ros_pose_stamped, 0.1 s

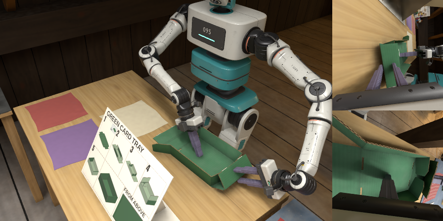R 376 233 16, -1 50 -86, -4 86 50, 0. L 366 441 55, 4 -82 -57, 3 -57 82, 35. Base. Camera 1053 871 920, -50 -64 -59, -79 62 0
right_pose: {position: {x: 0.3762, y: 0.2332, z: 0.0157}, orientation: {x: -0.019, y: 0.965, z: 0.260, w: 0.000}}
right_gripper: {position: 0.0000}
left_pose: {position: {x: 0.3656, y: 0.4409, z: 0.0554}, orientation: {x: 0.885, y: 0.024, z: 0.010, w: 0.465}}
left_gripper: {position: 0.0353}
base: {forward: 0.0000, left: 0.0000, turn_left: 0.000}

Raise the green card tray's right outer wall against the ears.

right_pose: {position: {x: 0.3723, y: 0.2325, z: 0.0008}, orientation: {x: -0.019, y: 0.967, z: 0.253, w: -0.005}}
right_gripper: {position: 0.0002}
left_pose: {position: {x: 0.3676, y: 0.4192, z: 0.0575}, orientation: {x: 0.889, y: 0.024, z: 0.010, w: 0.457}}
left_gripper: {position: 0.0355}
base: {forward: 0.0001, left: -0.0001, turn_left: 0.000}
